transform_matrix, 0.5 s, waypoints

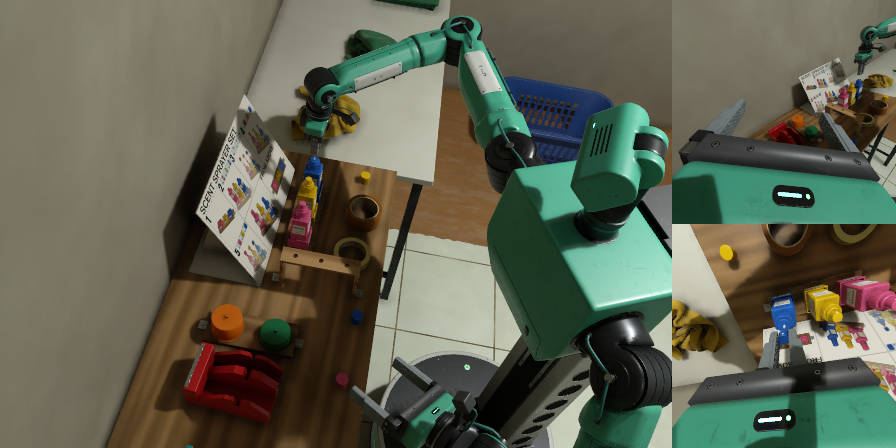R 406 -606 207, 0 0 -100, 46 89 0, 14. L 497 152 444, 52 -85 -13, -82 -44 -38, 110. Camera 766 530 1426, -23 -57 -79, -96 25 9
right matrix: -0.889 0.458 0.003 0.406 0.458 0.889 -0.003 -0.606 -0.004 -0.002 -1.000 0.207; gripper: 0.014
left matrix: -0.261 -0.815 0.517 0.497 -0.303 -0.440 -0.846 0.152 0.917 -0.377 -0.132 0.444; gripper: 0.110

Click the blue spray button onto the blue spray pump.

right matrix: -0.884 0.468 0.000 0.405 0.468 0.884 0.001 -0.607 0.000 0.001 -1.000 0.188; gripper: 0.000
left matrix: -0.261 -0.815 0.517 0.497 -0.302 -0.440 -0.846 0.152 0.917 -0.377 -0.132 0.444
